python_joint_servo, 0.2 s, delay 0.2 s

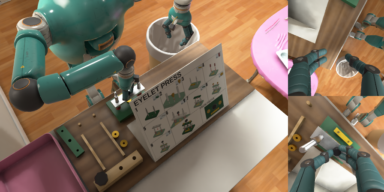R joints 126 54 -79 116 104 -85 -47, 417 -50 110, -3 1 -100, -71 70 3, 12, tips 0 -15 145, 12 14 146, -12 14 146. L joints 142 92 -84 129 -61 94 -90, 374 232 214, 0 0 -100, -93 -37 0, 46, tips 0 32 145, 12 -31 146, -12 -31 146. Torso joints 346. Base. Camera 834 -287 900, -40 31 -86, 60 80 1
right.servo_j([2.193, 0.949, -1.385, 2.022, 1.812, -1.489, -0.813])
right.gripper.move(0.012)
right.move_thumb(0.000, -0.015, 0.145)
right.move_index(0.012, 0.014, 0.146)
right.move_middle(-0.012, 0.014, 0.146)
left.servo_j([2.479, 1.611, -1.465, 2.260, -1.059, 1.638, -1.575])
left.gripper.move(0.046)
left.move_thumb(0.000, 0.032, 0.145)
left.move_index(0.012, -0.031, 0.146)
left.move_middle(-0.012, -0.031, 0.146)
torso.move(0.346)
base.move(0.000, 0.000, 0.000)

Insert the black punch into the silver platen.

right.servo_j([2.198, 0.954, -1.377, 2.022, 1.826, -1.496, -0.825])
right.gripper.move(0.018)
right.move_thumb(0.000, -0.019, 0.145)
right.move_index(0.012, 0.018, 0.146)
right.move_middle(-0.012, 0.019, 0.146)
left.move_thumb(0.000, 0.031, 0.145)
